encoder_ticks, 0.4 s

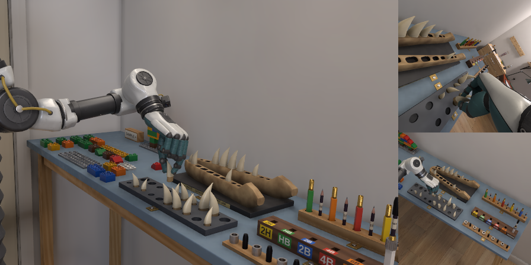R joints 13 13 84 -29 -92 63, 421 -432 892, -18 -11 -98, 31 -95 5, 0, tips 15 36 124, 16 59 125, 7 44 67, -10 40 59, -21 40 54. Torso joints 448. Base. Camera -250 -1221 1195, 68 70 -20, 72 -69 4
2197,2191,3003,1718,997,2770,0,15,36,124,16,59,125,7,44,67,-10,40,59,-21,40,54,448,0,0,2048

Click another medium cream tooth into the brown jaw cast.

2171,2287,3060,1927,1227,2416,0,16,45,121,17,50,122,7,44,64,-10,41,57,-21,41,52,448,0,0,2048
